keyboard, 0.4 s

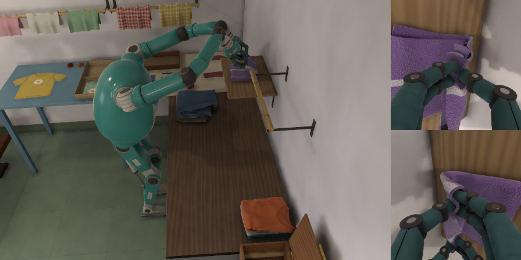R 228 950 1593, 60 80 4, -80 60 -7, 0, tips 0 -8 145, 12 4 147, -12 4 147. L 242 970 1714, 59 81 3, 80 -59 6, 1, tips 0 11 144, 12 -4 146, -12 -8 144. Base. Camera 2170, -3 67 74, 100 5 0

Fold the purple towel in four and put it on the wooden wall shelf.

R> a16 f15 s1 j4 L> a14 f11 j4 x1
